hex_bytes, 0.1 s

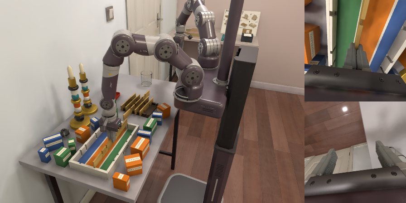R 210 575 1653, 0 100 0, -42 0 -91, 94. L -195 740 835, 1 100 0, -94 1 33, 6. Base. Camera 813, 0 53 85, 100 -1 0

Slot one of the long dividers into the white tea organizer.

8008008008008008000007FB80085A800800800FFE800800800
